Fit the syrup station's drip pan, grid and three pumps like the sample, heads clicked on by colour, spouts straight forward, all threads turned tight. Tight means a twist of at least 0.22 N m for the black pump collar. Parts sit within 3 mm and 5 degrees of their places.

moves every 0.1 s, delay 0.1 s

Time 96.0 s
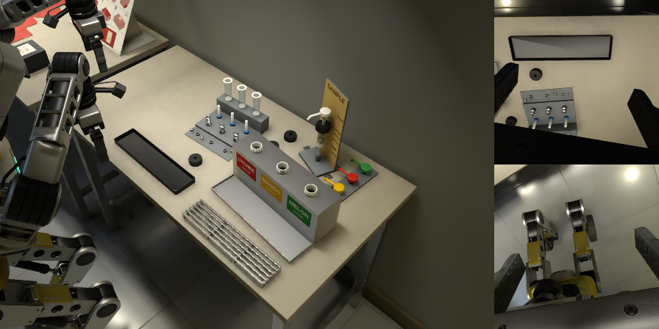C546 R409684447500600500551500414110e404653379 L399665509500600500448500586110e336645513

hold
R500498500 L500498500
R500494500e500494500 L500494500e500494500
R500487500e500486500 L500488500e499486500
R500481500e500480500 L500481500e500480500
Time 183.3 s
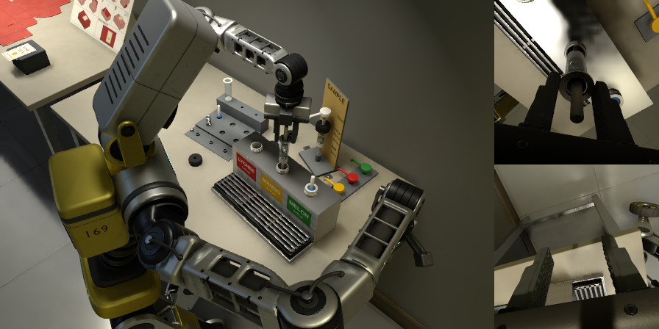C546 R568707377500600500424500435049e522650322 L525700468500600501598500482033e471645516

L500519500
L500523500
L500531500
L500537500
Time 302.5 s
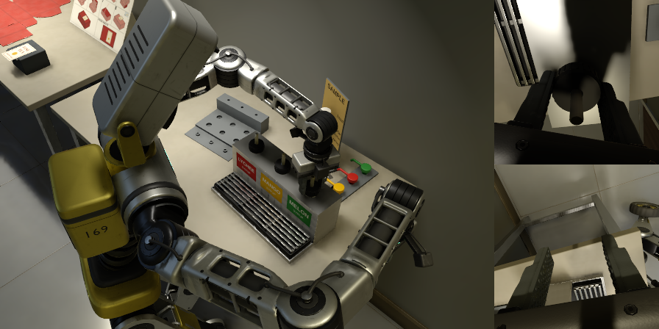C546 R568707377500600500424500435049e522650322 L542725447500600499597500524043e489661495

L501501502500556500500
L501501502500556500500
L501501502500556500500
L501501502500556500500e500501500
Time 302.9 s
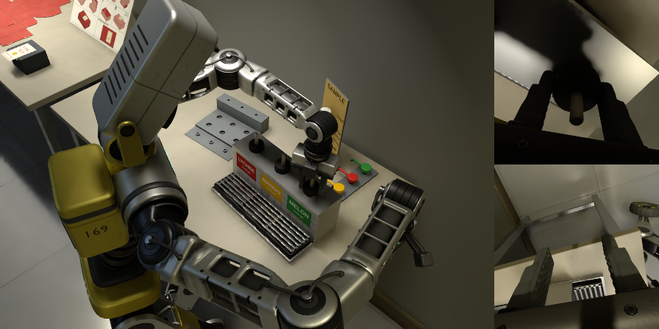C546 R568707377500600500424500435049e522650322 L542725447499600499584500446043e489663495

L502501502500556500500
L502501502501556500500
L502501502500556499500
L502501502500557499500e500502501
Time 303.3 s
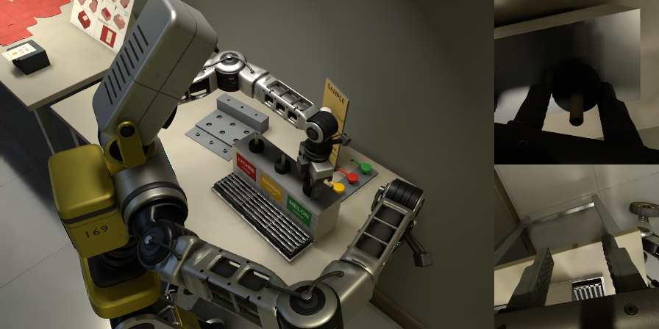C546 R568707377500600500424500435049e522650322 L542726447499600500518500402043e489665495

L502501502501549499511
L502500502500511499500
L501500501500470500500e500499500
L500500500500448500500
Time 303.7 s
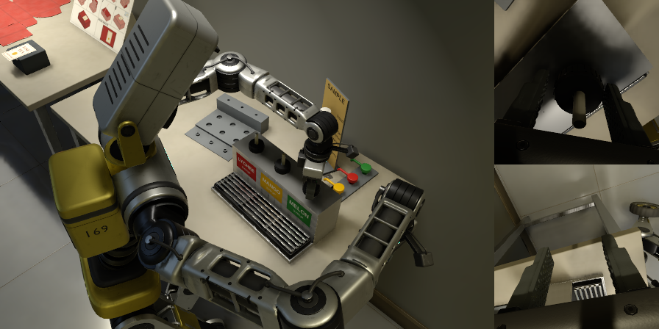C546 R568707377500600500424500435049e522650322 L542726448500600500479500402054e489666496

L500500499500444500500e500496499
L500500500500444500500
L500500500500444500500e500494499
L499500500500444500500
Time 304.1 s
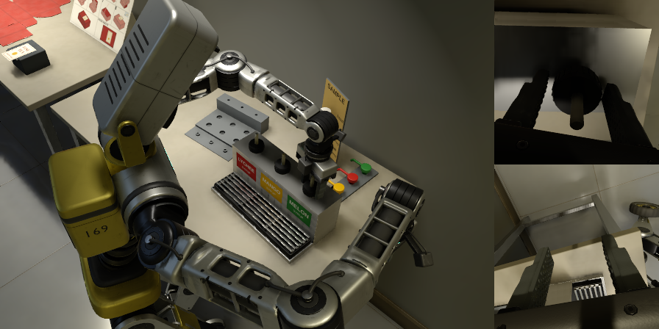C546 R568708377500600500424500435049e522650322 L542726448499600500557500418054e489664496

L500500500500444500500
L500500500500444500500e500495499
L500500500500444500500
L500499500500445500500
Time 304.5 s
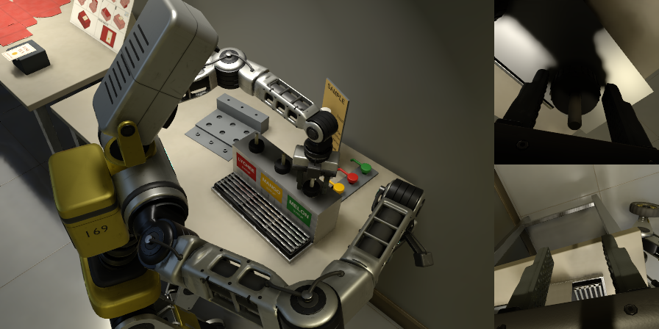C546 R568707377500600500424500435049e522650322 L542726448500600499599500485054e489663495

L500500500500445500500
L500500500500444500500e500496499
L500501500500444500500
L500500500500444500500e500494498
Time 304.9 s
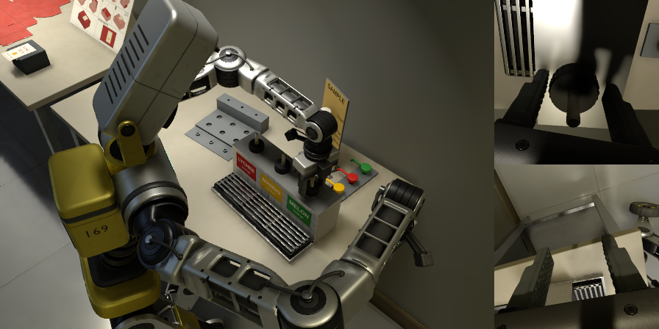C546 R568707377500600500424500435049e522650322 L542726448500600500579500562054e489661495

L500500500500444500500
L500500500500444500500e499492498
L500500500500444500500
L500499500500444500500
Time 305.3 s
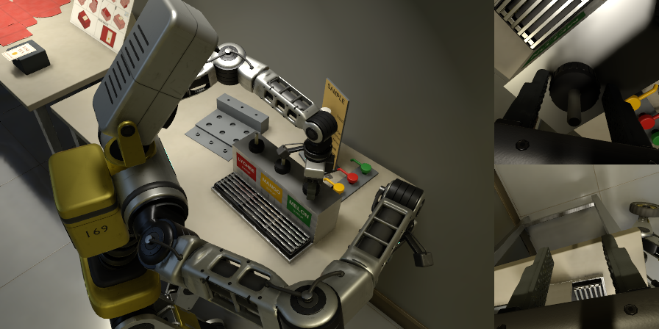C546 R568708377500600500424500435049e522650322 L542726448501600500509500600054e489659495

L500500500499444500500e500494498
L500501500500444500500
L500500500500444500500
L500500500500445500500e499492497
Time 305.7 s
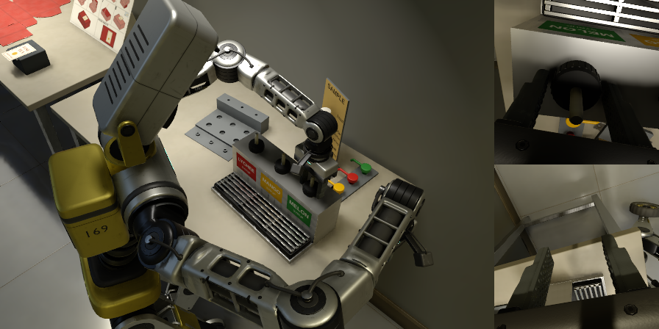C546 R568707377500600500424500435049e522650322 L542726448500600500433500574054e489656493

L500500501500445500500
L500500500500444500500
L500500500500444500500e499492496
L500500500500444500500
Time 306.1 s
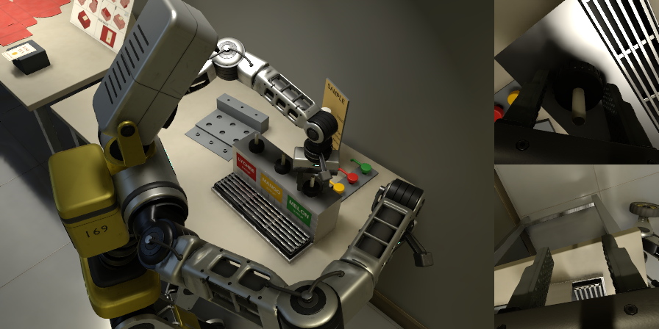C546 R568707377500600500424500435049e522650322 L542726448500600500400500503054e488654492

L500499500500448499500
L500500500500467500500
L500500500500487500500
hold
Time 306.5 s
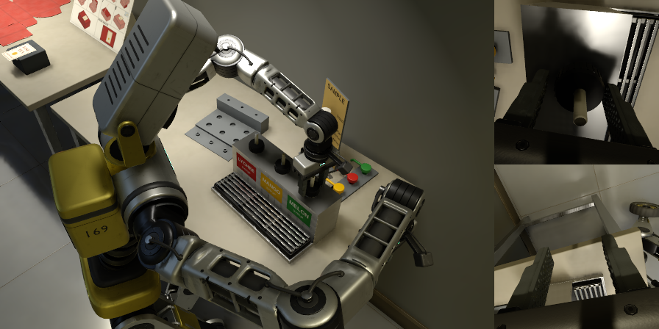C546 R568707377500600500424500435049e522650322 L542726448500600500416500446054e488651491

hold
L500500500500524500485e500501501
L500500500500547500500
L501500501500556500500
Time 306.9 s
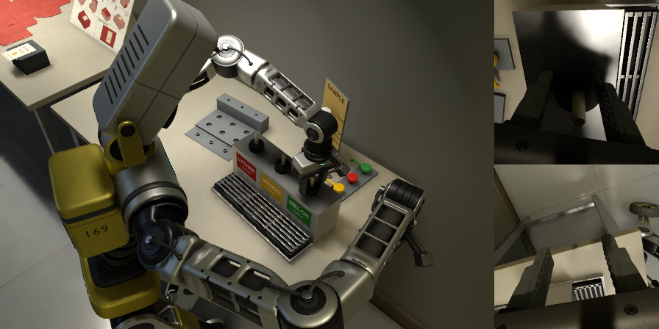C546 R568707377500600500424500435049e522650322 L542726447500600500406500465044e488651491

L502500501500556500500e500507504
L501500501500557500500
L501500501500557500493
L501500501500557500504e499505504
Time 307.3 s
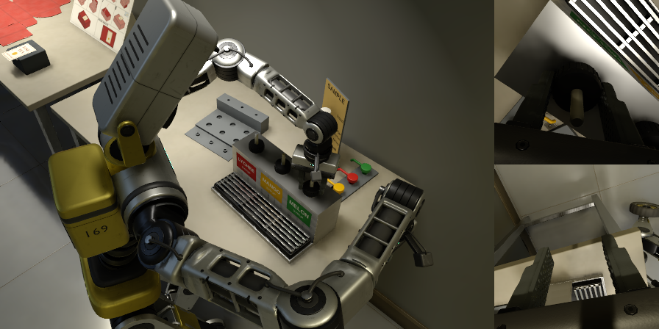C546 R568707377500600500424500435049e522650322 L542726447500600500411500545044e489654492

L501500501500557500500
L501500501500557500500
L501500502500557500500e500506503
L501500502500557500500
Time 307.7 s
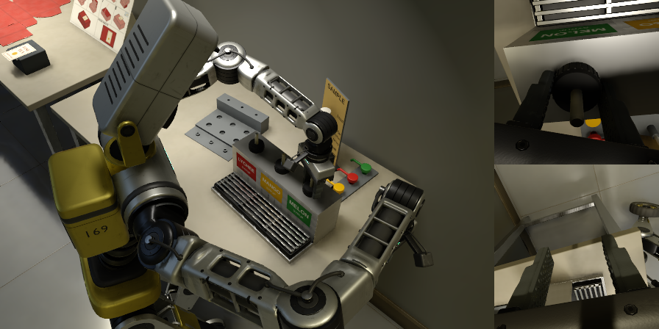C546 R568707377500600500424500435049e522650322 L542726447500600500474500596044e489657494

L501500502500556500500
L501500502500556500500e500505502
L501500502500557500500
L501500502500557500500
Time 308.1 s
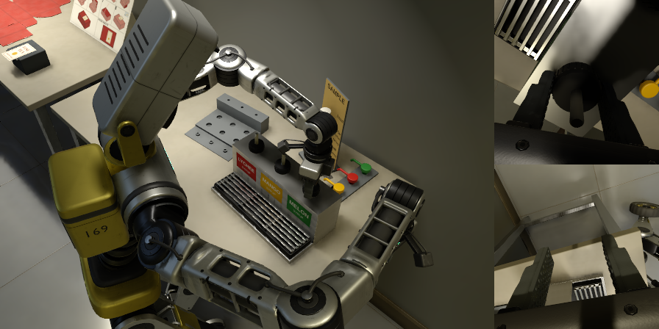C546 R568707377500600500424500435049e522650322 L542726447500600500553500585044e489660495

L501500502500557500500e500503501
L501500502500557500500
L501500503500556500500
L501500503500556500500e500505502
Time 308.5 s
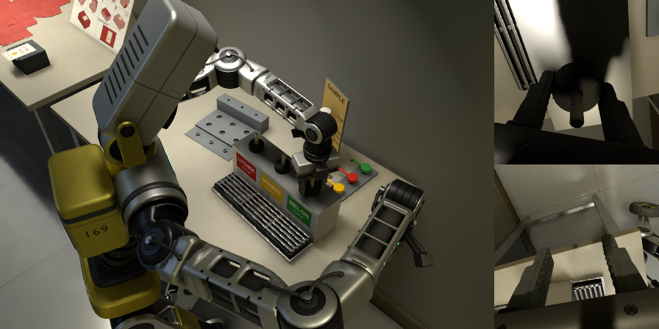C546 R568707377500600500424500435049e522650322 L542726447500600500598500517044e489662495

L501500503500557500500
L501500503500557500500e500503501
L501500503501556500500
L502500503501556500500e501500498
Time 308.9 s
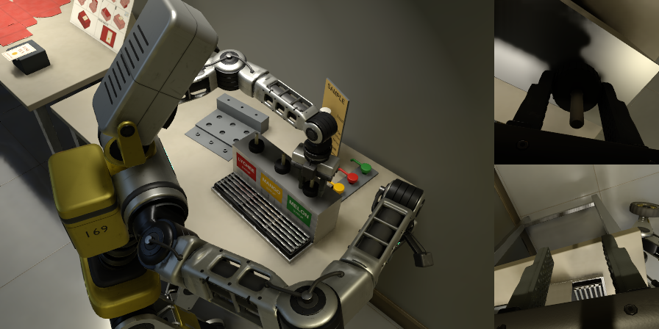C546 R568707377500600500424500435049e522650322 L542726447500600499579500439044e489664496

L502500503501553500500
L502500503501534500500
L502500502501513500500
hold
